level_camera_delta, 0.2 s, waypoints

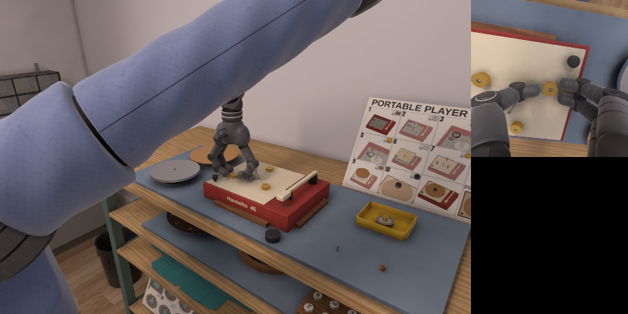R -18 435 895, 0 100 0, -81 0 59, 29, tips 0 -27 158, 15 25 160, -15 25 160. Base. Camera 506, -1 39 92, 100 3 0

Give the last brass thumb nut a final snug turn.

R500500500500500500491t500505500i500495500m500495500 B500500500
